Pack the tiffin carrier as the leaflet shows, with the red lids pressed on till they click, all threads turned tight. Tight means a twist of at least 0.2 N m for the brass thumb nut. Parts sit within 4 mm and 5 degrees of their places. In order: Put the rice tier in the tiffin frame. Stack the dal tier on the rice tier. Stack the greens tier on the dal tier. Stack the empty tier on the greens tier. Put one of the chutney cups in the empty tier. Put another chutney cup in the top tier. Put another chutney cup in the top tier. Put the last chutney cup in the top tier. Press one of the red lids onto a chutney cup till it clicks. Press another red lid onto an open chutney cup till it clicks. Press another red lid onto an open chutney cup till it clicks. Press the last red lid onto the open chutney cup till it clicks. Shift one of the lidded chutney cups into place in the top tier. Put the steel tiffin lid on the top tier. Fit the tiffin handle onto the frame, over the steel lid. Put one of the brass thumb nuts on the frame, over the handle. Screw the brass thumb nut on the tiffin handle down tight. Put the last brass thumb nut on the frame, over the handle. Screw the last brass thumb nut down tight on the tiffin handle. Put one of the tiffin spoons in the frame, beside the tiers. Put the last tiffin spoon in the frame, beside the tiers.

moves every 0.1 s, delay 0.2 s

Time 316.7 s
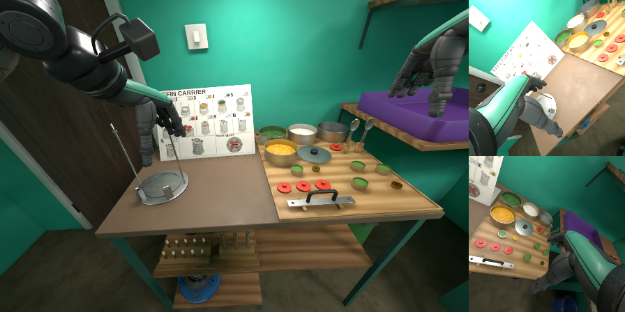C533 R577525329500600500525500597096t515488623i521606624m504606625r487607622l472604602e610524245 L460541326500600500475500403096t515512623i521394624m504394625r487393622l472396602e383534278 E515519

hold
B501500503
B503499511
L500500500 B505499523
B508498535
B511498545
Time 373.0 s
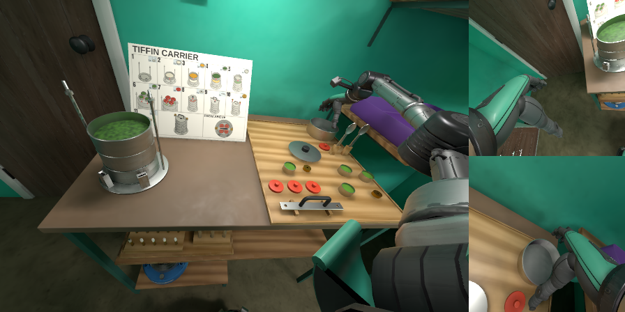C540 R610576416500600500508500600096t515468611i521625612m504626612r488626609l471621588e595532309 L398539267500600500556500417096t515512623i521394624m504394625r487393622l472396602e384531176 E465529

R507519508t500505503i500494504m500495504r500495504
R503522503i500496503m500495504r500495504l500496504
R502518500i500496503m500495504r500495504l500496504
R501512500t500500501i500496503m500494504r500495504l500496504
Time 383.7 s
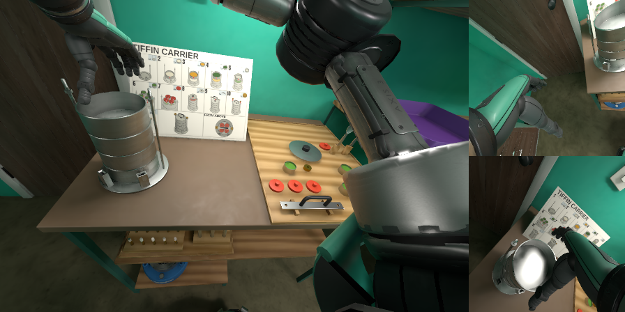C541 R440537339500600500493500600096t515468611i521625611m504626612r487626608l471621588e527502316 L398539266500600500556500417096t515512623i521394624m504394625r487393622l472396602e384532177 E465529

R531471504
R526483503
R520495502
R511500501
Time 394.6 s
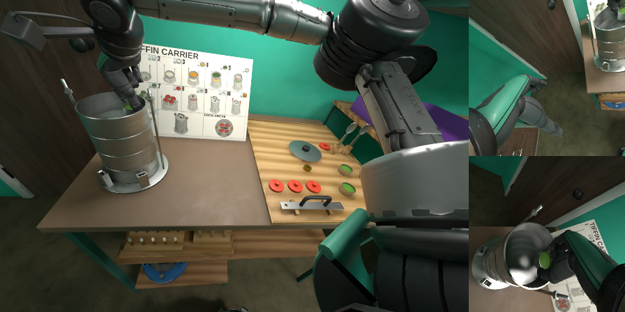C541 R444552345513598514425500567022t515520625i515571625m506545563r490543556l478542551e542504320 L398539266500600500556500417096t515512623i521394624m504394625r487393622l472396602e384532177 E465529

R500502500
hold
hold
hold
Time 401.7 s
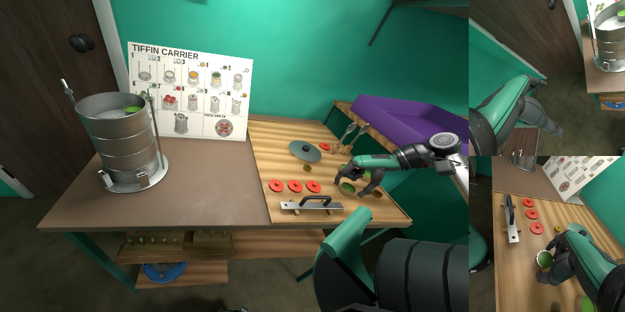C541 R602592333488598483418500557035t515512625i515581626m506543574r490540566l478539559e614565252 L398539267500600500556500417096t515512623i521394624m504394625r487393622l472396602e384532177 E465529

Rt500504500i500494500
Rt500504500i500494500
Rt500504500i500494500
Rt500504500i500494500
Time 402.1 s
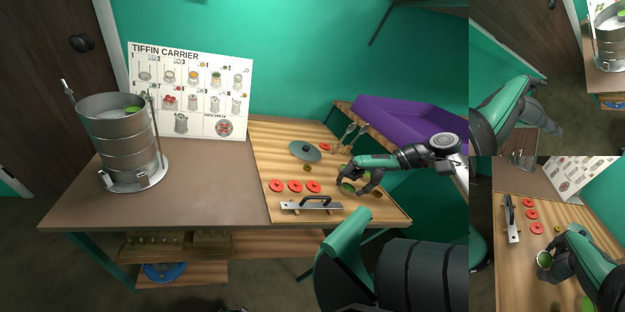C541 R602592333488598483418500557026t515518625i515574626m506543574r490540566l478539559e614565252 L398539266500600500556500417096t515512623i521394624m504394625r487393622l472396602e384532177 E465529

Rt500502499i501496499
Rt500507499i501493499m500500499r500500499l501500499
Rt500511498i501489497m500500497r500500497l501500497
Rt501513498
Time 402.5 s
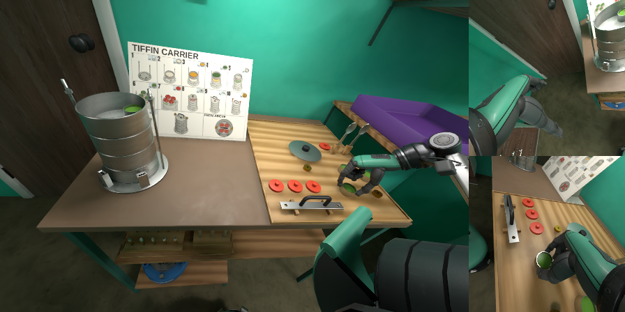C541 R602592333488598483418500557024t515518625i515571626m506543574r490540566l478539559e614565252 L398539266500600500556500417096t515512623i521394624m504394625r487393622l472396602e384532177 E465529

R500498500t501513498i501488497m500500497r500500497
R500491502500501500500m500500497r500500497l501500498
R498484505500503500500m500500497l501501498
R490478512500506500500m500500497r500500497l500501498
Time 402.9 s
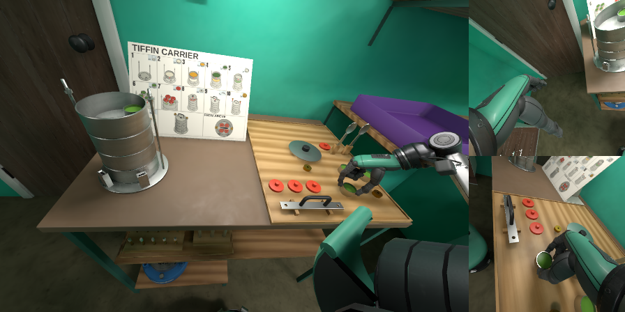C541 R602591333488598483418500557022t515520624i515570625m506543570r490540562l479539556e614565252 L398539266500600500556500417096t515512623i521394624m504394625r487393622l472396602e384532177 E465529

R480473519500509500500m500500497r500500497l500500498
R469473520500512500500
R460474518500513500500m500500497r500501498l500500498e501496512
R456476515500513500500e500499511
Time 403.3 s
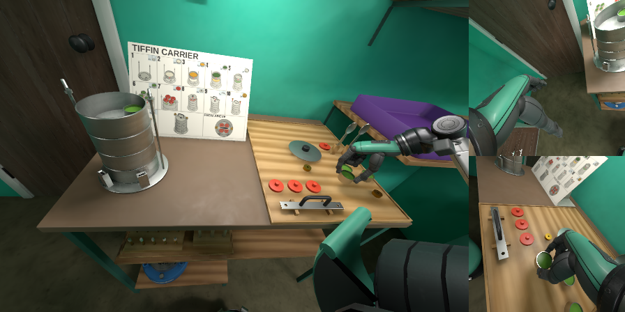C541 R595581340486598484424500565022t515520624i515570625m507543567r490540559l479540554e615562255 L398539266500600500556500417096t515512623i521394624m504394625r487393622l472396602e384532177 E465529

R454478513500514500500
R452480511500514500500m500501498r499501499l500501499
R452481509500514500500
R451481508500514501500e501491517
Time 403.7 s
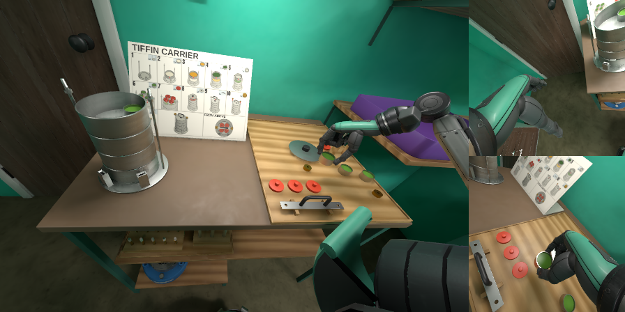C541 R574570347484598487441501581022t515520624i515570625m507544564r490541558l479540552e616558261 L398539266500600500556500417096t515512623i521394624m504394625r487393622l472396602e384532177 E465529

R451482507500513501500m500501500r500501499l500501499e499490523
R451483506500513500500
R451484506500514500500
R450484505500514501500
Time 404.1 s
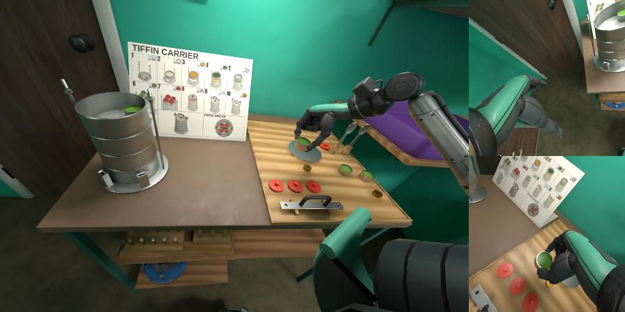C541 R555563350482598490456501590023t515520624i515570625m507545563r490542557l478542551e616555268 L398539267500600500556500417096t515512623i521394624m504394625r487393622l472396602e384532177 E465529

R450485505500514501500
R450486504500514500500
R449485503500514500500
R449485503500514500500
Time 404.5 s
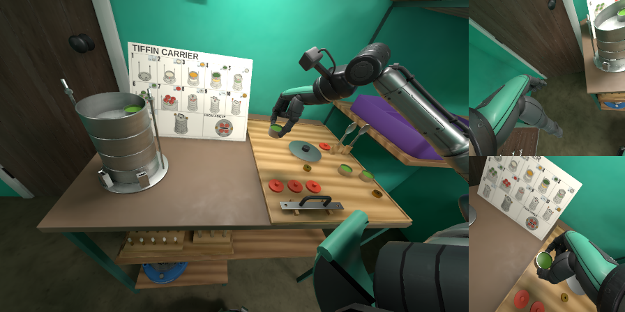C541 R531556353480598495478501597023t515520624i515570625m507545563r490542556l478542551e612542288 L398539267500600500556500417096t515512623i521394624m504394625r487393622l472396602e384532177 E465529

R449486503501514500500
R449487502501514500500
R449487502500514501500e455470537
R449487501500514501500e452468532
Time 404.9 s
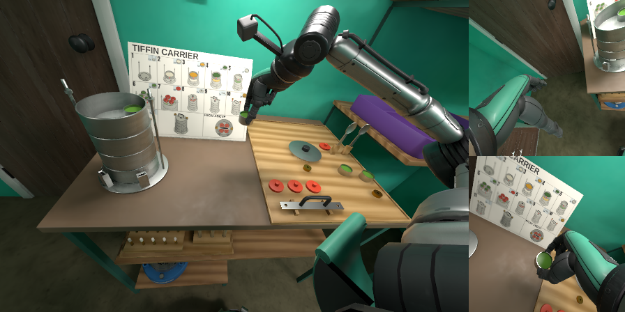C541 R511551354480598499495500600023t515520624i515570625m507545563r490542556l478542551e602532302 L398539267500600500556500417096t515512623i521394624m504394625r487393622l472396602e384532177 E465529

R449487501500513500500e448469527
R448488499500513500500e442473523
R448489499500514500500e440475517
R448489498501514500500
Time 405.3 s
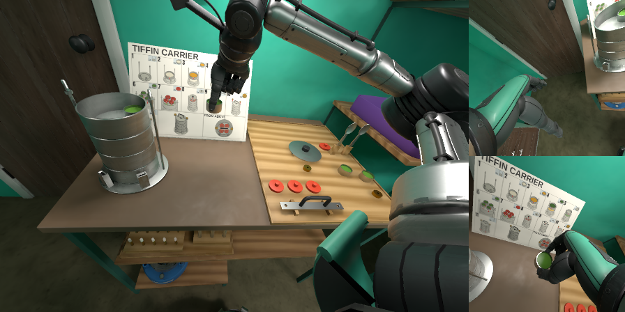C541 R486545355480598503518501598023t515520624i515570625m507545563r490542556l478542551e575516319 L398539267500600500556500417096t515512623i521394624m504394625r487393622l472396602e384532177 E465529

R448488497501513500500
R448490496500513500500
R448491495500513500500
R447492493501513500500e435490488
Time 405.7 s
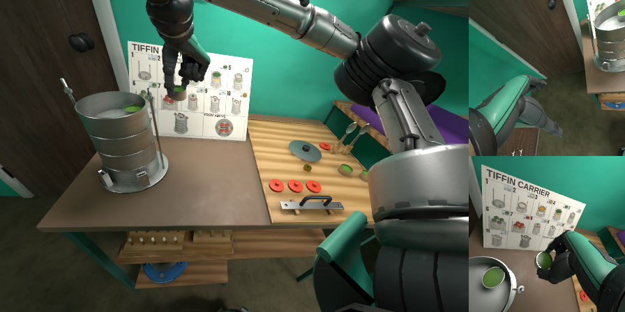C541 R466540354481598507536500593023t515520624i515570625m507545563r490542556l478542551e554509322 L398539266500600500556500417096t515512623i521394624m504394625r487393622l472396602e384532177 E465529

R448493490501513500500e435487479
R451495487501513500500e438489473
R456498484501512501500e443496472
R469503483501509501500t500513498r500501499
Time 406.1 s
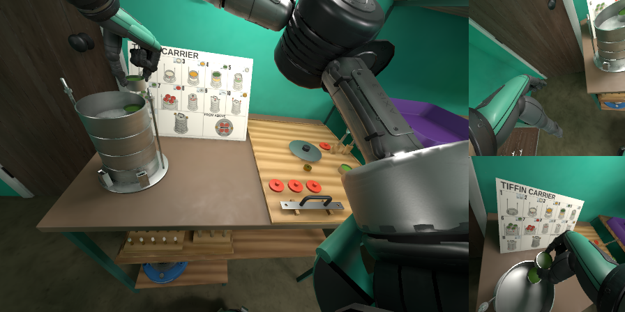C541 R442537350484598511556500583023t515520624i515570625m507545563r490542556l478542551e519503314 L398539266500600500556500417096t515512623i521394624m504394625r487393622l472396602e384532177 E465529

R483509484500507501500
R494507491
R499504497
hold
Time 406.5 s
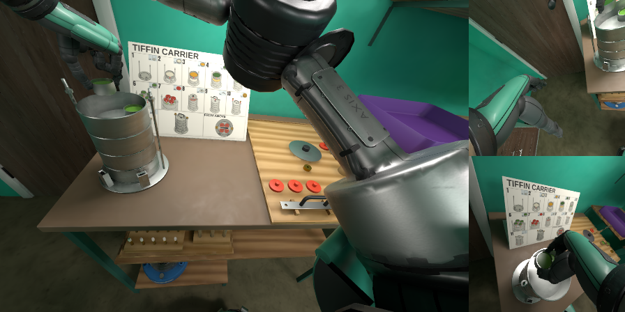C541 R432540344484598513564500577023t515520625i515570625m507545563r490543556l478542551e508505308 L398539266500600500556500417096t515512623i521394624m504394625r487393622l472396602e384532177 E465529

R500500500
hold
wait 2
R501512501
R501524501
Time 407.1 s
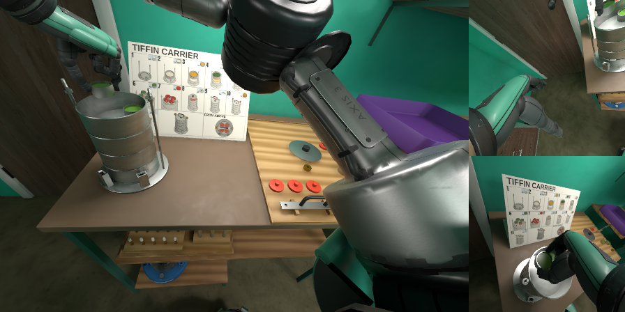C541 R432540344484598513564500577023t515520625i515570625m507545563r490543556l478542551e508505308 L398539266500600500556500417096t515512623i521394624m504394625r487393622l472396602e384532177 E465529

R501527501
R501521501
R500514500
R500508499
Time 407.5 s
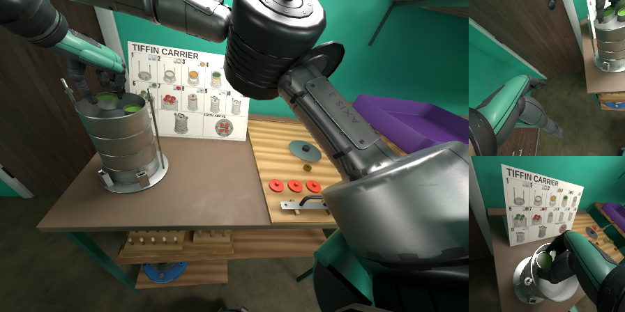C541 R432548344484598513564500577023t515520625i515570625m507545563r490543556l478542551e508509310 L398539266500600500556500417096t515512623i521394624m504394625r487393622l472396602e384532177 E465529

R500504499
R501503500
R501502500e501497499
hold
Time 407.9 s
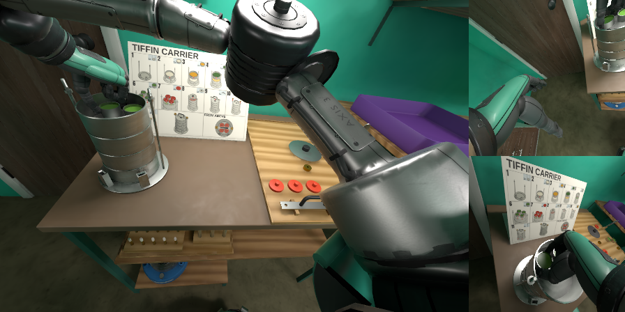C541 R432553344484598513564500577023t515520625i515570625m507545563r490543556l478542551e509511311 L398539266500600500556500417096t515512623i521394624m504394625r487393622l472396602e384532177 E465529

R500501500
hold
hold
hold
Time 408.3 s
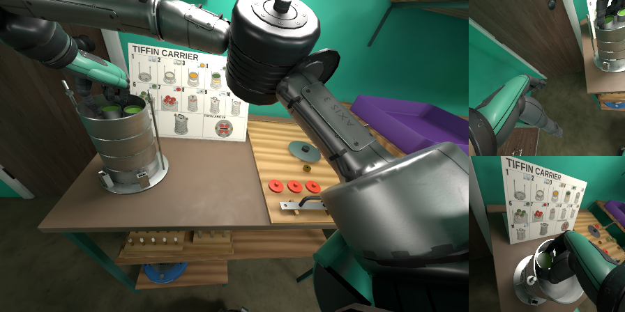C540 R432554344483598513564500577023t515520625i515570625m507545563r490543556l478542551e508510311 L398539267500600500556500417096t515512623i521394624m504394625r487393622l472396602e384532177 E465529

R500500500
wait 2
Rt500506499i501494499
Rt501500500i500499500
Rt500499500i500501500
Rt500498500i500502500
Rt500498500i500502500
Rt500497500i500503500
Rt500497500i500503500
Rt500499500i500504500m500499505r500498504l500498504
Rm500500506r500499503l500499503
Rt500501500m500500506r500498507l501498506
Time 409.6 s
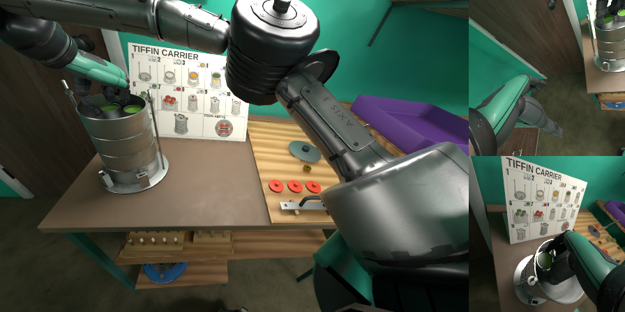C541 R432554344484598513564500577030t515515625i514575625m507545563r490543556l478542551e508510311 L398539267500600500556500417096t515512623i521394624m504394625r487393622l472396602e384532177 E465529

R501494500m500500506r500499504
R501483500t500501500m500499505l500500503
R503472504500500499500m500499504r500500502l500500502
R507467512r500500502l500500502
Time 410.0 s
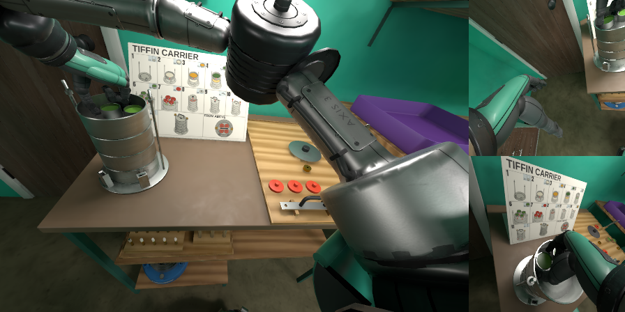C541 R432551344484598513564500577030t515516625i514577625m507544572r490540562l478540557e509509311 L398539267500600500556500417096t515512623i521394624m504394625r487393622l472396602e384532176 E465529

R519472519499500499500r500500502
R535483523499499499500r500500502e530487512
R546493522499499498500r500500502e544485514
R551499518499499498500l501499501e548488514
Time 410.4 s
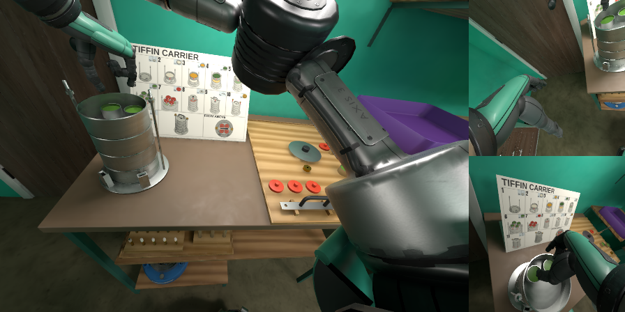C541 R441540352485598512563500577029t515516625i514577625m507544574r490540564l478540559e515504312 L398539267500600500556500417096t515512623i521394624m504394625r487393622l472396602e384532177 E465529

R552502514498500498500e549487509
R552505511498500498500e549491507
R551506510498499498500e548499507
R551508509498499498500e547504506
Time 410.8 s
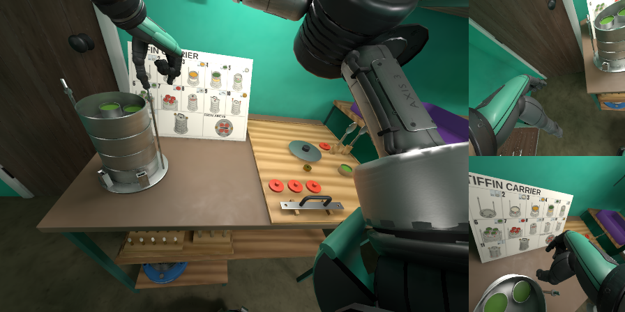C541 R460540358487599510563500578029t515516625i514577625m507544574r490540566l479539560e531500316 L398539267500600500556500417096t515512623i521394624m504394625r487393622l472396602e384532177 E465529

R552508509498500497500e545506503
R552508508e545509501
R551510507499499498500e546513499
R551509506498499498500e545514496
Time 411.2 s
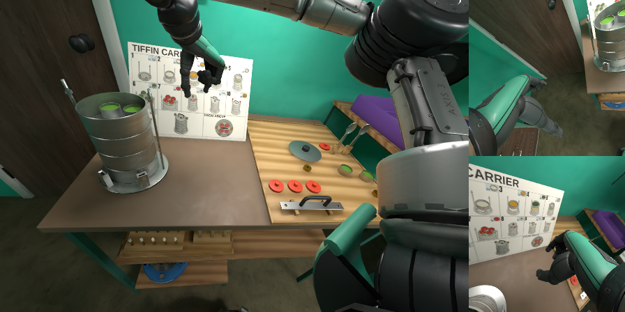C541 R482543361490599508562500578029t515516625i514577625m507544574r490540566l479539560e552501318 L398539267500600500556500417096t515512623i521394624m504394625r487393622l472396602e384532176 E465529

R552510505498499497500e543515493
R552511505e541520492
R551511505499500498500e541526491
R551512504498500498500e539527488
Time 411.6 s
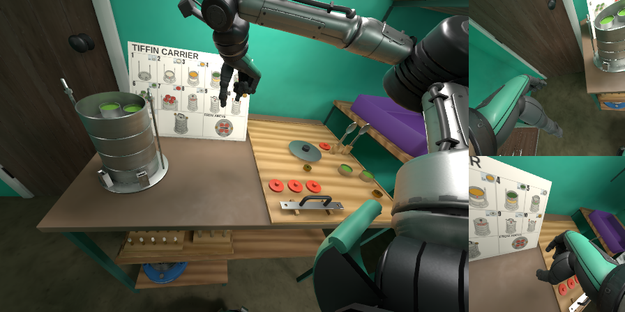C541 R508548364493600506561500579029t515516625i514577625m507544574r490540566l479539560e577509315 L398539266500600500556500417096t515512623i521394624m504394625r487393622l472396602e384532177 E465529

R551512504498499497500
R551512503
R550512503499499498500
R551513502498499498500
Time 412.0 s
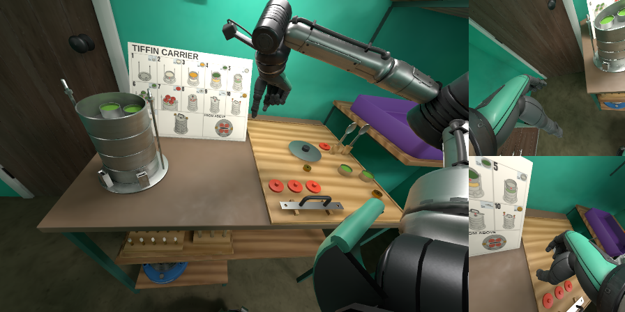C541 R530554366496600503560500580029t515516625i514577625m507544574r490540566l479539560e593522309 L398539267500600500556500417096t515512623i521394624m504394625r487393622l472396602e384532177 E465529

R551513502498500497500
R551513501499500497500
R551513501
R551514500499499498500
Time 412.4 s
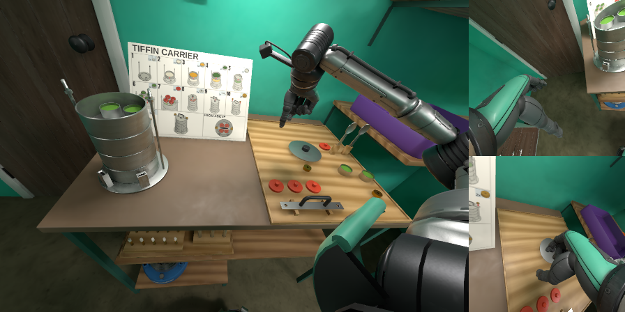C541 R552560367499600501559500581029t515516625i514577625m507544574r490540566l479539560e605537299 L398539267500600500556500417096t515512623i521394624m504394625r487393622l472396602e384532177 E465529

R550514499498499497500
R550514499
R550515498499500498500
R550515497499500498500
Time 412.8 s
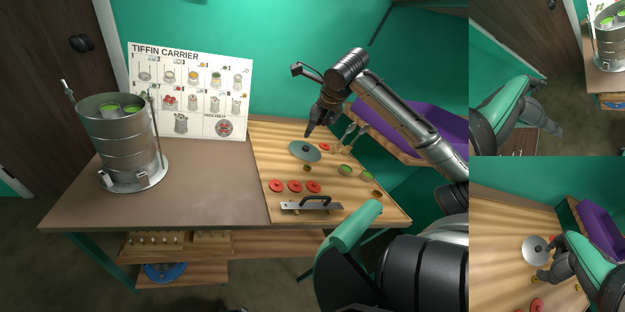C541 R571565367501600499558500581029t515516625i514577625m507544574r490540566l479539560e610546290 L398539267500600500556500417096t515512623i521394624m504394625r487393622l472396602e384532177 E465529

R550516495499499497500
R550516493e504518472
R548517491499500498500e502518474
R544517487499500498500
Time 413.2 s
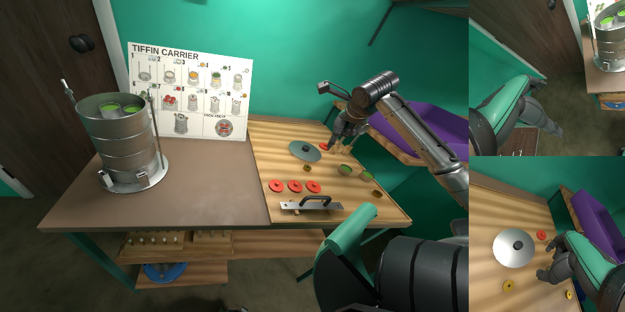C541 R596573364504600497557500582029t515516625i514577625m507544574r490540566l479539560e615557274 L398539267500600500556500417096t515512623i521394624m504394625r487393622l472396602e384532177 E465529

R535517485499500498500
R522515484
R511511488500500499500
R504507494
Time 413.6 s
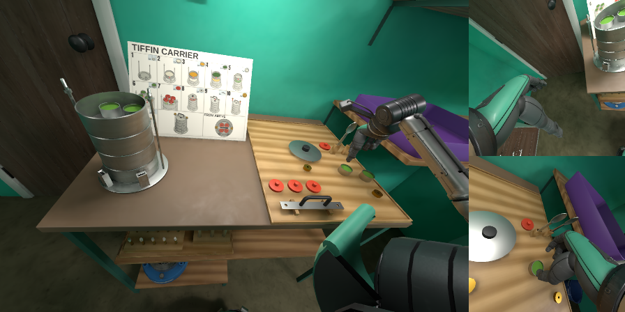C541 R611580359506600495557500582029t515516625i514577625m507544574r490540566l479539560e615561265 L398539266500600500556500417096t515512623i521394624m504394625r487393622l472396602e384532177 E465529

hold
R499501500
hold
hold
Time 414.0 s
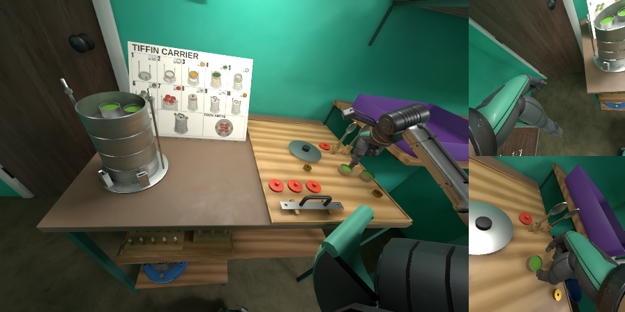C541 R612582357507600495557500582029t515516625i514577625m507544574r490540566l479539560e615562260 L398539266500600500556500417096t515512623i521394624m504394625r487393622l472396602e384532177 E465529

R498509498t500498500i501503500e498505497
R497519496t500495500i501505500e498506493
R498521497e499504492
R499517499e499504495
R499509500
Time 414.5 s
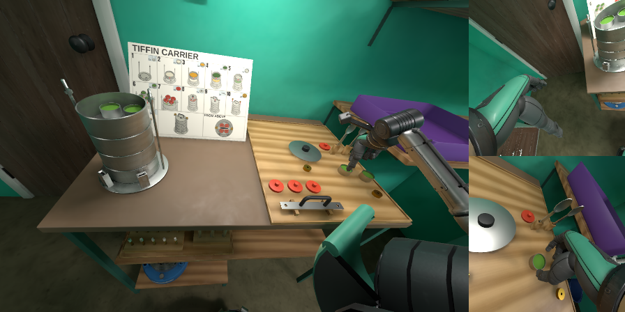C541 R612586356507600495557500582032t515515625i515580625m507544574r490540566l479539560e615564259 L398539267500600500556500417096t515512623i521394624m504394625r487393622l472396602e384532177 E465529

R500504500
R501501500
hold
hold
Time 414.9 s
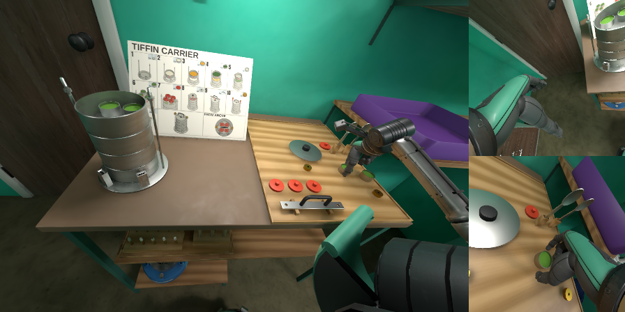C541 R612591356507600495557500582036t515512625i515582625m507544574r490540566l479539560e615564257 L398538266500600500556500417096t515512623i521394624m504394625r487393622l472396602e384532177 E465529

hold
Rt500506500i500495500
hold
Ri500495500
Rt500504500i500495500
Rt500504500i500495500
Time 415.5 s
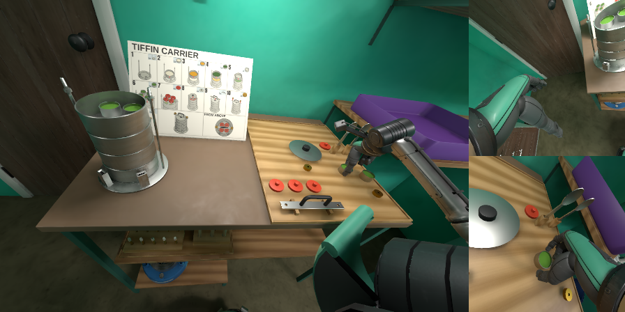C541 R612591356507600495557500582029t515517625i515577625m507544574r490540566l479539560e615564257 L398538266500600500556500417096t515512623i521394624m504394625r487393622l472396602e384532177 E465529

Rt500504500i500495500
Rt500504500i500495500
Rt500500499i499500500
Rt500505499i500496499r500500499l500500499
Rt500509498i501492498m500500497r500500497l500500498
